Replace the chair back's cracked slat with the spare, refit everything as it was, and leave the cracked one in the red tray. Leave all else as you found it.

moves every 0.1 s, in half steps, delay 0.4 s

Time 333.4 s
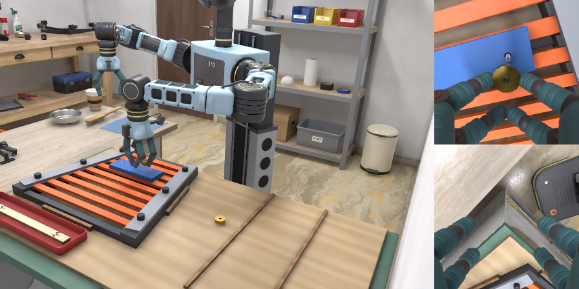C522 R406592613500600500597500526060t519462631i519538631m481537631r481462631e413551688 L452617509500600500570500429022t519518630i519481631m481494627r481506627e527564495

L517510508500484500500t500490497i498517494m500503499r500497499
L510510504t500491497i498515494m500502499r500498499
L504514504t500492497i498514495m500501500r500499500
L503516503t500492498i498513496m500499500r500501500
L501516501t500493498i498512496
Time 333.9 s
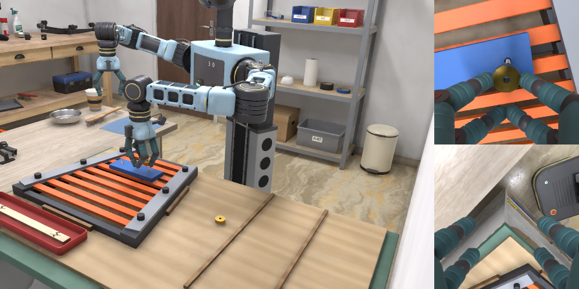C522 R406592613500600500597500526060t519462631i519538631m481537631r481462631e413551688 L454617510500600500574500433022t519519631i519481631m481494627r481506627e529565495

L503514500i498512496
L503512500i498512496
L501512501t500491497i498514495m500502499r500498499
L501510501t500490497i498515495m500503499r500497499
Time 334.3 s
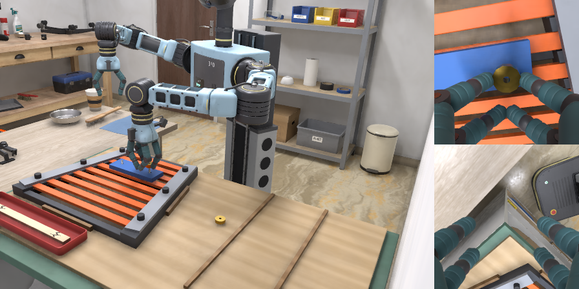C522 R406592613500600500597500526060t519462631i519538631m481537631r481462631e413551688 L455620511500600500577500436022t519519631i519481631m481493627r481507627e530565495

L501508501i498516495r500496499
Li498516494m500503499
Li498515494m500502499r500498499
Lt500491497i498514495m500501499r500499499
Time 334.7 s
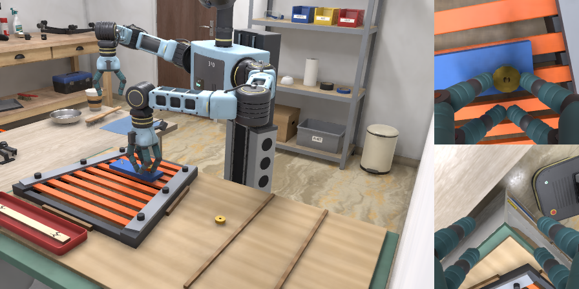C522 R406592613500600500597500526060t519462631i519538631m481537631r481462631e413551688 L455622510500600500577500436022t519519631i519481631m481492627r481508627e530566495

Lt500492498i498513496m500501500r500500499
Li498512496m500500501r500501500
L501500501499502501500t500487495i498519492m500507497r500493497
L501498501499508501500t500474487i498537478m500524484r500475484
L502496504500518500500t500462475i499550457m500538464r500462465
L499496507500536500500t500460471i499552449m500539458r500461459
L496496510500558500500t500460472i499553448m500540458r500461459
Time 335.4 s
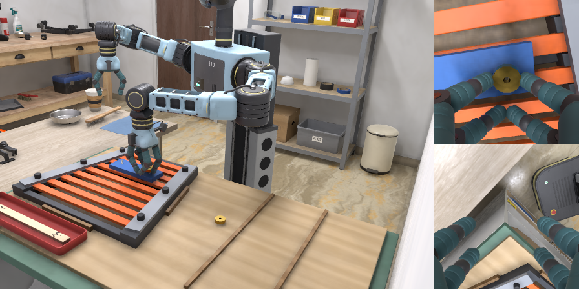C522 R406592613500600500597500526060t519462631i519538631m481537631r481462631e413551688 L455623511500600500577500436022t519519631i519481631m481493628r481507627e529567495

L495496517500590500500i499553447
L494496521500620500500i499553448
L497496524500640500500i499553447e487492502
L501496525499648499500
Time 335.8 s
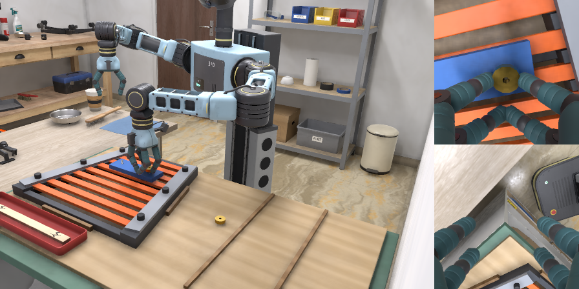C522 R406592613500600500597500526060t519462631i519538631m481537631r481462631e413551688 L454623511500600500571500429019t519517630i519481631m481495626r481504626e529567495

L506496525499650499500
L512496525499652499500
L516496521500652500500
L520496516500654500500
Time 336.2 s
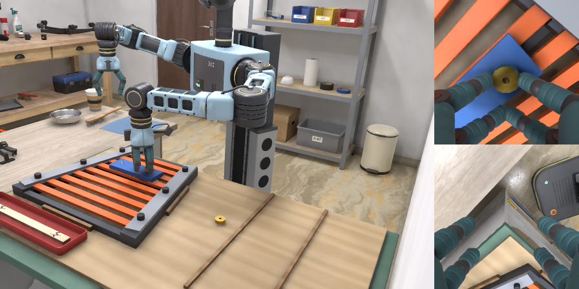C522 R406592613500600500597500526060t519462631i519538631m481537631r481462631e413551688 L453623513500600500518500402019t519517630i519481631m481495626r481504626e528567495

L524496512500652500500
L526496508500652500500
L527496501499652499500e517494497
L527496495499652499500e520492497
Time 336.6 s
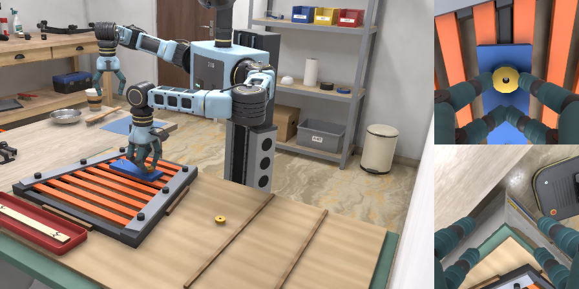C522 R406592613500600500597500526060t519462631i519538631m481537631r481462631e413552688 L454623517500600500438500422019t519517630i519481631m481495626r481504626e528566495

L525496491500652500500e523494496
L522496485500652500500e523494496
L518496481500652500500
L515496478500652500500
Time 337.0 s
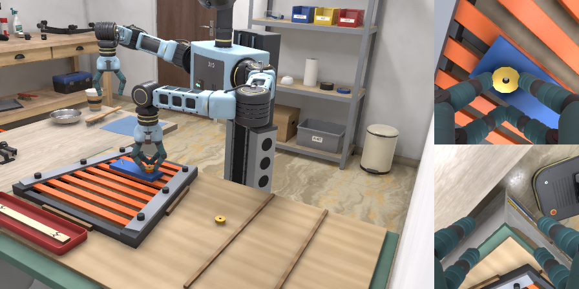C522 R406592613500600500597500526060t519462631i519538631m481537631r481462631e413552688 L457623519500600500400500497019t519517630i519481631m481495626r481504626e530567495

L509496476500652500500
L505496474501654501500
L498496473501654501500
L492496476500652503500
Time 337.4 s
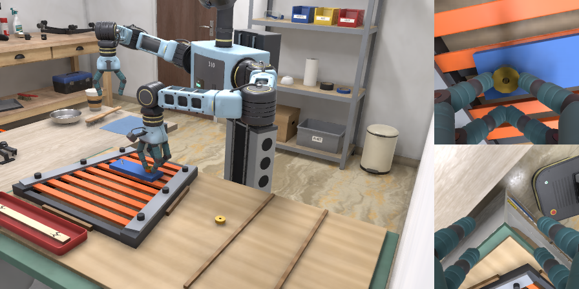C522 R406592613500600500597500526060t519462631i519538631m481537631r481462631e413552688 L461623518501600500432500574019t519517630i519481631m481495626r481504626e534566494

L488496478499652501500e494496500
L484496482499652501500e489490500
L480496486500652500500
L478496491500644500500
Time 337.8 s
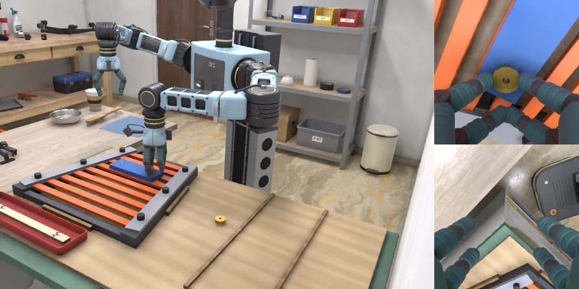C522 R406592613500600500597500526060t519462631i519538631m481537631r481462631e413552688 L463623514501600500513500599019t519517630i519482631m481495626r481504626e536566494

L483496495500604500500
L489496500500558500500
L494496503500524500500
L497496503
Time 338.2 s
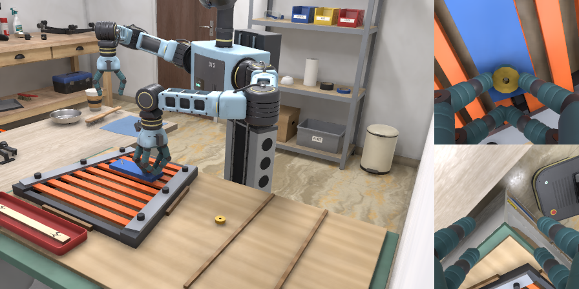C522 R406592613500600500597500526060t519462631i519538631m481537631r481462631e413552688 L460623510500600500589500546019t519517630i519482631m481495626r481504626e534565494

hold
hold
hold
L500496503500492500500t500478490i499535480m500524483r500476483
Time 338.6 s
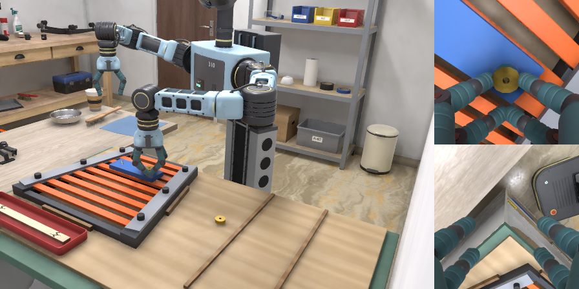C522 R406592613500600500597500526060t519462631i519538631m481537631r481462631e413552688 L459623510500600499599500512019t519517630i519482631m481495626r481504626e533565494

L502496504500484500500t500501500i500501500m500499500r500499500
L504496504500466500500t500502500i500498500m500498500r500502500
L509494505500444500500t500503500i500496500m500496500r500504500
L513494509499410501500t500505500i500493500m500490502r500512502
L516494512497380500500t500506500m500487503r500514503
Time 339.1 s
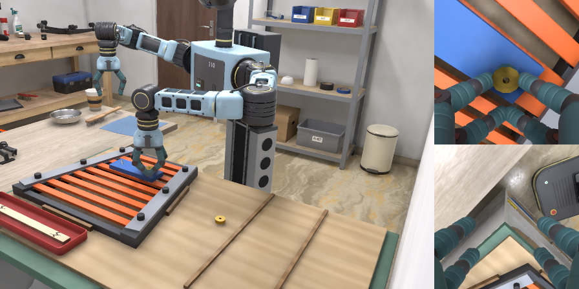C522 R406592613500600500597500526060t519462631i519538631m481537631r481462631e413552688 L459623510500600499599500513020t519518630i519481631m481495627r481504626e533565494

L517496514499360499500t500506500i500497500m500487503r500514503
L516496518499352499500t500501500m500491502r500510502e504496498
L513498521499348499500i500501500m500494501r500506502e497496500
L508498524499348499500m500496501r500504501e494496500
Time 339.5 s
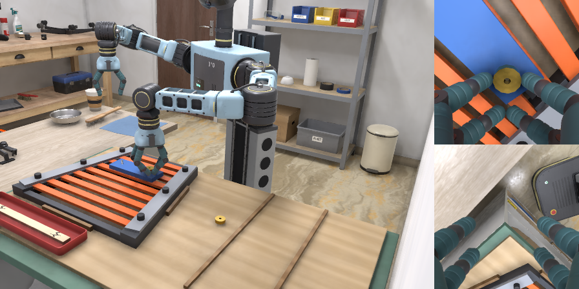C522 R406592613500600500597500526060t519462631i519538631m481537631r481462631e413552688 L459623510500600499592500539029t519522630i519478631m481490627r481509627e534565494

L502498524500348497500t500499501e492498500
L498498523501348499500
L492498520501348499500
L488498519501348499500
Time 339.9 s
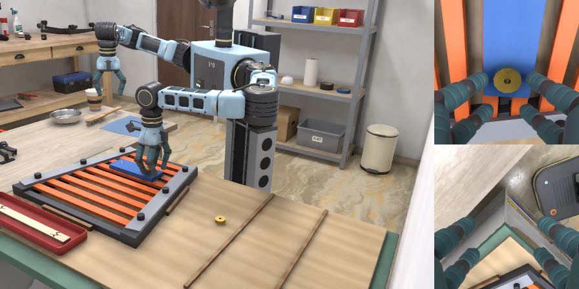C522 R406592613500600500597500526060t519462631i519538631m481537631r481462631e413552688 L462622513502600499535500594036t519526630i519474631m481478630r481522630e535565494

L485498516501348499500
L483500512501348499500
L482500508503348500500e492496500
L480498503503348500500e490496502
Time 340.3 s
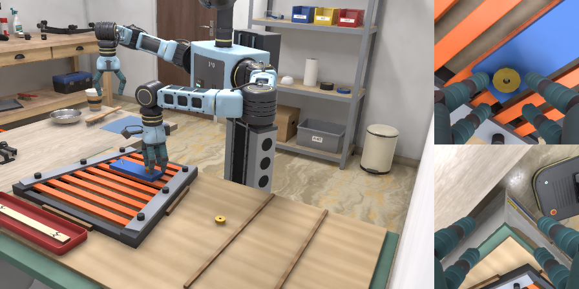C522 R406592613500600500597500526060t519462631i519538631m481537631r481462631e413552688 L462622517503600501452500588034t519525631i519475631m481475631r481525631e534565494

L480498498503348503500
L481498494503348503500
L483498489503348503500
L487498485501348501500
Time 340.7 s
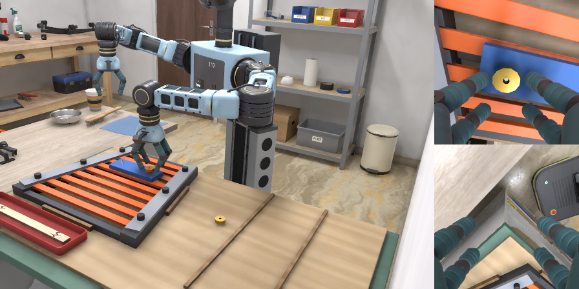C522 R406592613500600500597500526060t519462631i519538631m481537631r481462631e413552688 L459622519501600504402500520034t519525631i519475631m481475631r481525631e531566495

L491500483501348501500
L495500482500348503500e504494498
L499500480500348506500
L502500480499348504500
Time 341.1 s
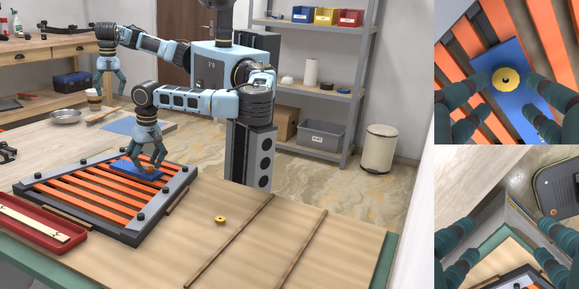C522 R406592613500600500597500526060t519462631i519538631m481537631r481462631e413552688 L455622518496600505421500439034t519525631i519475631m481475631r481525631e531566495

L508502480499348504500
L511502483500356503500
L508502488500396503500
L505500494499442501500
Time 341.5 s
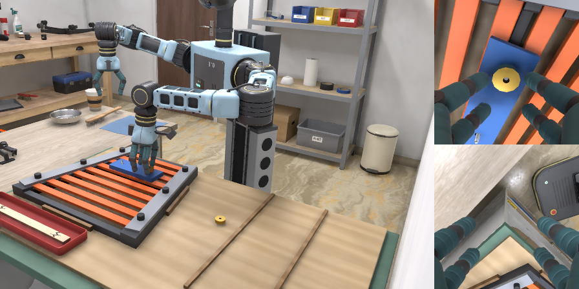C522 R406592613500600500597500526060t519462631i519538631m481537631r481462631e413552688 L453622515492600500495500400034t519525631i519475631m481475631r481525631e532565495

L504500498
hold
L503500500500498500500
hold
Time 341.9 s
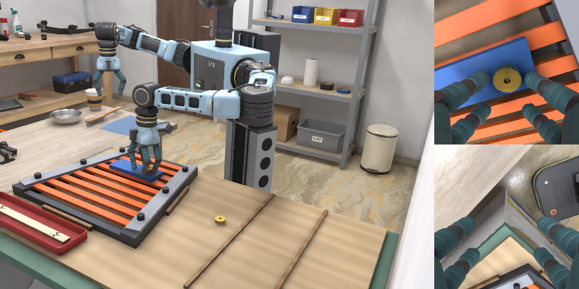C522 R406592613500600500597500526060t519462631i519538631m481537631r481462631e413552688 L454622511493600494568500427034t519525631i519475631m481475631r481525631e532566495

Lt500487499i500511500m500512500r500489500
L501500501500504500500i500512500
L501500501500508500500t500491500i500511500m500511500r500489500
L500500503500512500500t500501499i500499499r500496500
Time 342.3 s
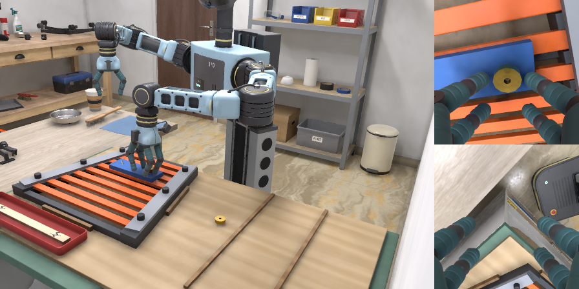C522 R406592613500600500597500526060t519462631i519538631m481537631r481462631e413552688 L455622511494600492575499434034t519525631i519475631m481475631r481525631e532566495

L499500504500522500500t500496499i500505499m500501500r500499500
L497500506500538500500t500480491i500528487m500522488r500479489
L497500509500566500500t500466481i500546469m500540469r500460471
L495500514500602500500t499458470i500554449m500546452r500454453e504494498
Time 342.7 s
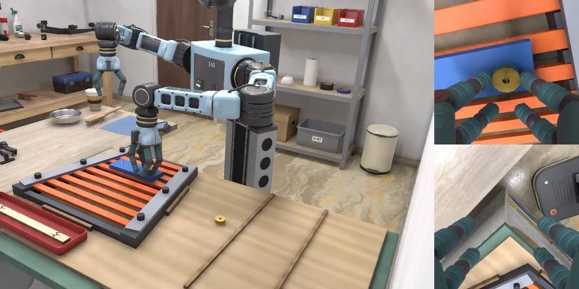C522 R406592613500600500597500526060t519462631i519538631m481537631r481462631e413552688 L455622511494600493574500433023t519519632i519479632m481485631r481515631e532566495

L496498519500630500500t499460472i500553451m500539460r500461460
L498498523500644500500t500462473m500538461r500461461
L502498524500652500500t501462474
L508498524500654500500
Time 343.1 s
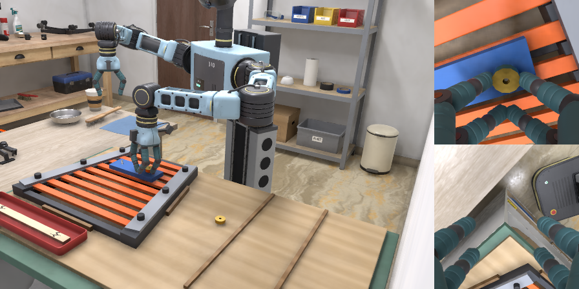C522 R406592613500600500597500526060t519462631i519538631m481537631r481462631e413552688 L454623512492600495554500416020t519517631i519481631m481496627r481505627e532566495

L513498521500654500500
L519498518500654500500
L520498514500654500500e494496500
L524498509500654500500
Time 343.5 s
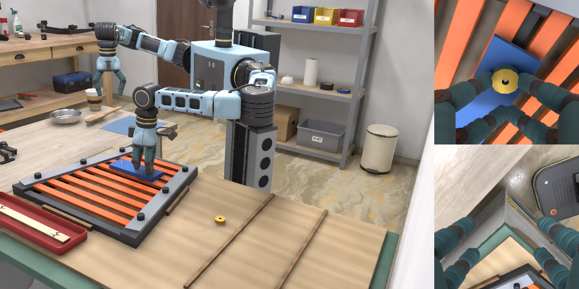C522 R406592613500600500597500526060t519462631i519538631m481537631r481462631e413551688 L453623515491600501487500401019t519516630i519481631m481496627r481505627e533566495

L526498505500656500500
L525498499500656500500
L525498494500656500500
L522498488500654500500
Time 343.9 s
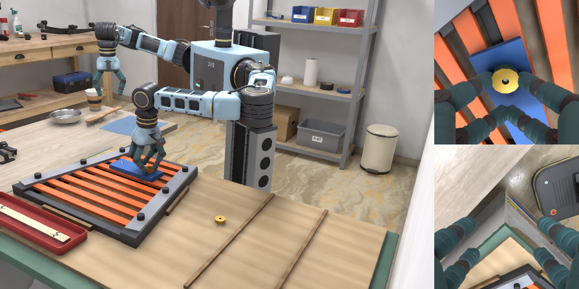C522 R406592613500600500597500526060t519462631i519538631m481537631r481462631e413552688 L455623518495600508415500447019t520516630i519481631m481496627r481505627e532567495

L521498484500654500500
L516498480500654500500e494492500
L511498477500654500500
L506498476500654500500
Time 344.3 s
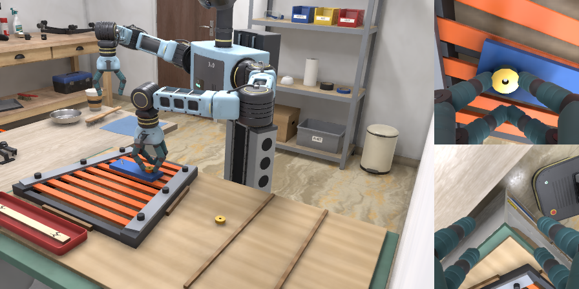C522 R406592613500600500597500526060t519462631i519538631m481537631r481462631e413552688 L459623519503600509405500532019t520516630i519481631m481496627r481505627e532566495

L502498474500654500500
L496498475500654500500
L491498478499654501500
L487498479499654501500t499462474i500553450m500539460
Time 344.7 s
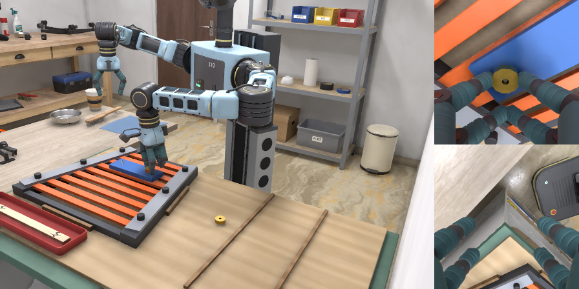C522 R406592613500600500597500526060t519462631i519538631m481537631r481462631e413552688 L462623516509599504464500593019t520517630i519481631m481496627r481505627e531566495

L483498484500654500500e501492499
L480498489500656500500e500492500
L481498494500630500500e500492500
L487498496500582500500
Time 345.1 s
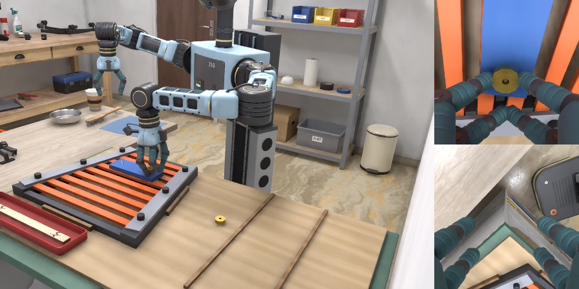C522 R406592613500600500597500526060t519462631i519538631m481537631r481462631e413552688 L462623512509599496549500587019t520517630i519481631m481496627r481505627e531566495

hold
hold
hold
hold
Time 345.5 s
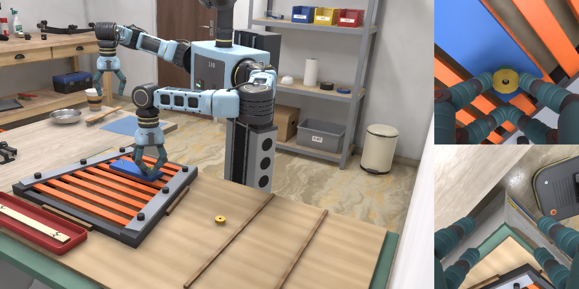C522 R406592613500600500597500526060t519462631i519538631m481537631r481462631e413552688 L459623510502600491598500521019t519517630i519481631m481496627r481505627e531565495

L500498500499494501500t500469482i501546466m500533472r500467472
L501498501499484501500t500488496i500519493m500513493r500487493
L504496501500466500500t500501500i500499500m500499500r500501500
L509496503500442500500t500503500i500497500m500497500r500503500
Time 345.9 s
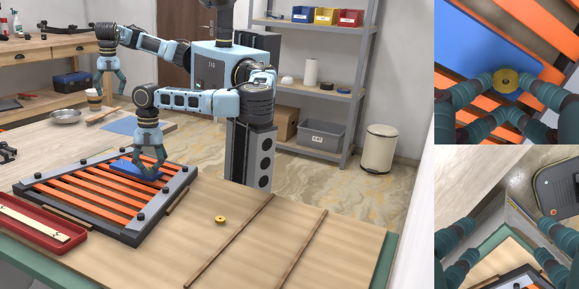C522 R406592613500600500597500526060t519462631i519538631m481537631r481462631e413552688 L458623510501600491600500504019t519517630i519481631m481496627r481505627e531565495

L511494505500408500500t500504500i500495500m500495500r500505500
L516494509500380500500t500507500i500493500m500486502r500513502
L517496514500360500500t500507500i500496500m500485503r500514503
L517498516500352500500t500504500m500486503r500512503
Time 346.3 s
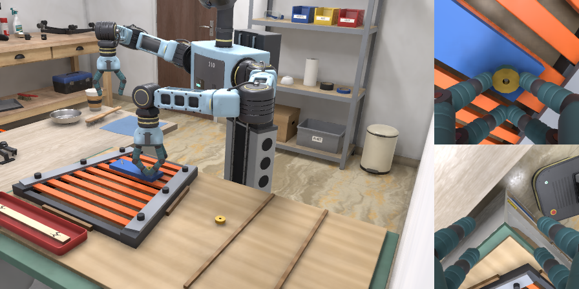C522 R406592613500600500597500526060t519462631i519538631m481537631r481462631e413552688 L458623510501600490599500511022t519519631i519480632m481495628r481506628e532565495

L512498519499350499500t500499500i500501499r500508502e494500500
L509498520499348499500m500495501e497498500
L504498523500348500500
L499498521500348500500r500502500
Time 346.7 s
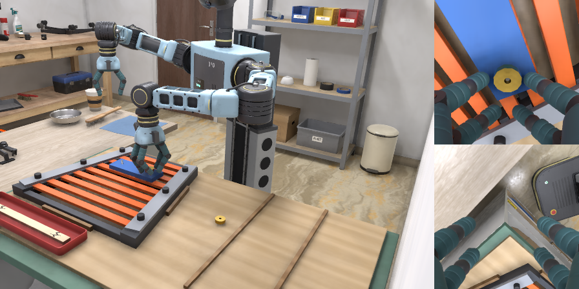C522 R406592613500600500597500526060t519462631i519538631m481537631r481462631e413552688 L461622511506600493576500565035t519526631i519474632m481484629r481516629e531565495

L495498520500348500500
L494500519500348500500
L488500516500348500500
L485500513500348500500e500498500
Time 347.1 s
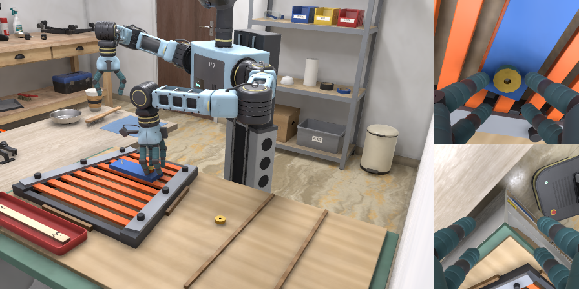C522 R406592613500600500597500526060t519462631i519538631m481537631r481462631e413552688 L462622514510600500500500600034t519525631i519475631m481476631r481524631e531565495

L483498509500348500500
L482498505500348500500
L480498501500348500500
L481500496500348500500
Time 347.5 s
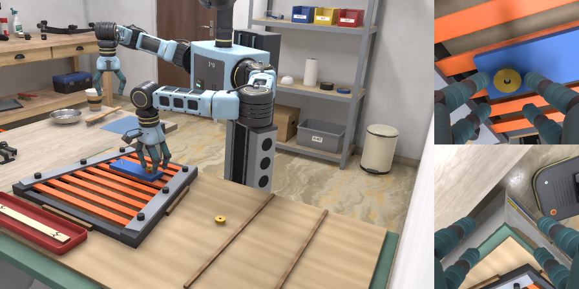C522 R406592613500600500597500526060t519462631i519538631m481537631r481462631e413552688 L461622518506600507424500565033t519525631i519475631m481476631r481525631e531566495

L483500492500348500500
L485500486500348500500e497494500
L488498483500348500500
L492498482499348501500
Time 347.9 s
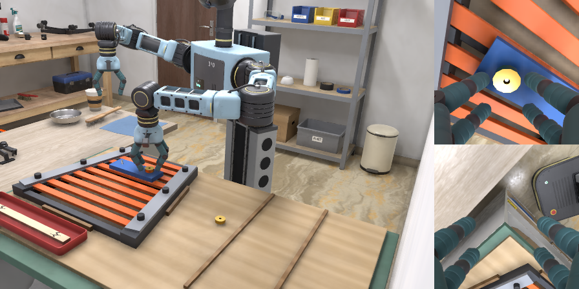C522 R406592613500600500597500526060t519462631i519538631m481537631r481462631e413551688 L457622519499600510401500484033t519525631i519475631m481476631r481525631e532566495

L498500482499348501500
L502502480499348501500
L506504479500346500500
L509504481500354500500e494498500
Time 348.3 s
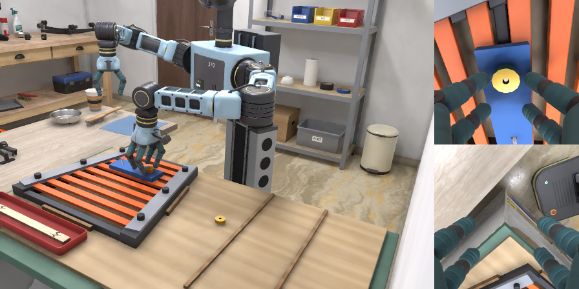C522 R406592613500600500597500526060t519462631i519538631m481537631r481462631e413552688 L454622516492600505448500415033t519525631i519475631m481476631r481525631e533566495

L508502488500396500500
L505500494500442500500
hold
hold
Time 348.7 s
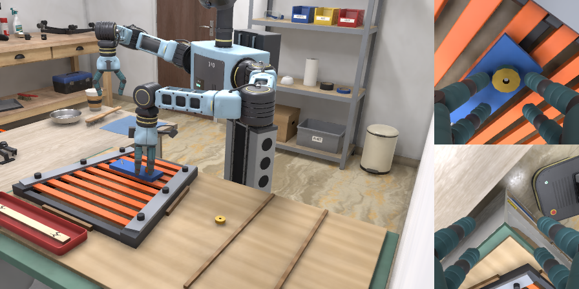C522 R406592613500600500597500526060t519462631i519538631m481537631r481462631e413552688 L454622513491600497531500405033t519525631i519475631m481476631r481525631e533566495

hold
hold
L501498501499502501500t500488500i500511500m500512500r500488500
L501498501499506501500
